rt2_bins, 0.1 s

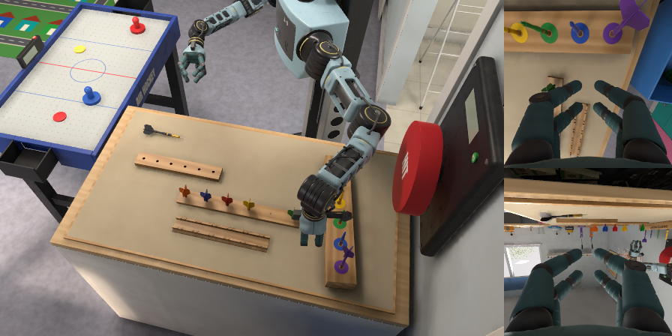R 452 -51 121, 33 92 -19, -94 34 0, 15, tips 18 -16 131, 19 16 131, -19 16 131, -19 -16 131. L 264 694 163, -7 -5 -100, 35 93 -7, 16, tips 19 16 131, 19 -16 131, -19 -15 131, -19 16 131. Base. Camera 547 1125 1142, -16 -56 -81, -96 27 0

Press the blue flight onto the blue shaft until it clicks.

0 128 128 128 128 128 128 220 128 128 128 128 128 128 128 128 128 128 128 128 136 118 122 128 128 128 218 128 128 128 128 128 128 128 128 128 128 128 128 128 128 128
